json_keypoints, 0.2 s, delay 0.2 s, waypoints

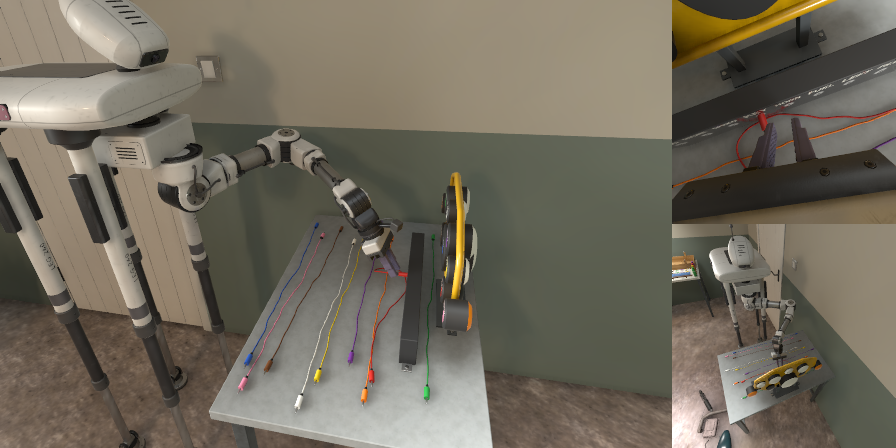R 798 63 834, 49 -6 -87, -13 -99 0, 22. Base. Camera 859 -855 1517, -20 84 -50, 98 22 -3
{"arm": {"points": [739.0, 70.6, 938.4, 800.7, 83.6, 834.2, 795.1, 42.1, 834.1]}, "base": [0.0, 0.0, 0.000]}

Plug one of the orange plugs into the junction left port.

{"arm": {"points": [742.4, -16.2, 939.5, 803.5, -32.1, 835.4, 779.9, -66.7, 835.2]}, "base": [-0.5, -0.4, 0.000]}
